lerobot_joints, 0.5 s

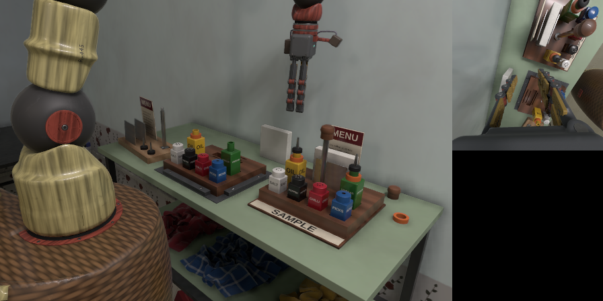R joints 20 15 22 79 1 63 -120, 614 -207 233, 0 2 -100, -99 -16 0, 50. Torso joints 213. Base. Camera -282 -547 460, 78 50 -37, 54 -84 1
{"j1.pos": 20.0, "j2.pos": 15.3, "j3.pos": 21.9, "j4.pos": 79.5, "j5.pos": 1.0, "j6.pos": 63.4, "j7.pos": -119.7, "grip.pos": 38, "t1.pos": 212.5, "forward.pos": 0.0, "left.pos": 0.0, "turn_left.pos": 0.0}

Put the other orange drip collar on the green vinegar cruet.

{"j1.pos": 30.3, "j2.pos": 22.3, "j3.pos": 19.4, "j4.pos": 71.6, "j5.pos": 0.6, "j6.pos": 66.7, "j7.pos": -129.7, "grip.pos": 38, "t1.pos": 212.5, "forward.pos": 0.0, "left.pos": 0.0, "turn_left.pos": 0.0}
